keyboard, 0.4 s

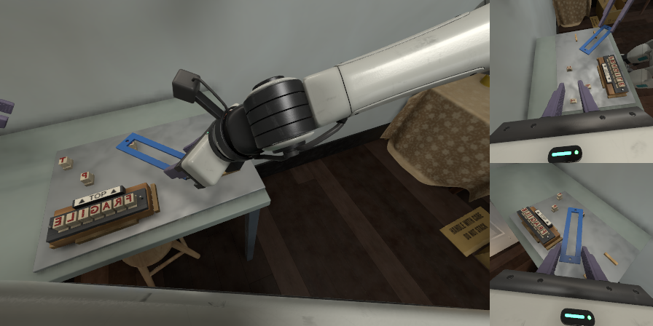R -128 319 240, -63 71 31, 44 0 90, 51. L -468 248 302, 62 74 25, 38 0 -93, 34. Base. Camera 442, 0 80 59, 100 0 0

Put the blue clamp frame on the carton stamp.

R> a43 s19 q16 x10
